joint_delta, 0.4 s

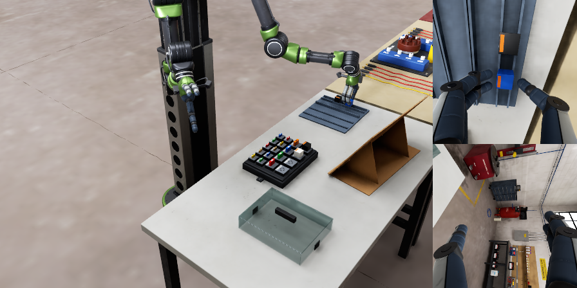R joints 31 -1 141 0 -100 -1, 504 -468 1259, 85 -49 -17, 15 -8 99, 126, tips 0 -75 146, 12 74 147, -12 74 147. L joints 31 15 72 -35 -72 -109, 480 528 871, 0 -4 -100, -10 99 -4, 42, tips 0 30 145, 12 -29 146, -12 -29 146. Torso joints 763. Base. Camera 1425 -1189 1966, -61 54 -58, 68 73 -4

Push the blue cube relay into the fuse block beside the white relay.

Rt500500500i500500500m500500500 L500501494499506504498t500498500i500501501m500502500 B500500500
